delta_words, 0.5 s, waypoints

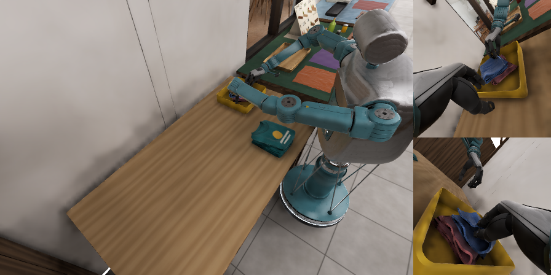R 222 847 1199, -51 83 -24, -75 -56 -36, 0, tips 16 38 126, 22 52 126, 4 52 127. L 119 784 995, 0 99 17, -3 17 -99, 47, tips 15 -16 124, 21 -78 125, 4 -78 125. Base. Camera 1719, -5 75 66, 100 7 0

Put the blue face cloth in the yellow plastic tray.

R right 4 ccw 3t501517494i499490496m501493496 L close 1t500500500i500500500m500500500 B500501500
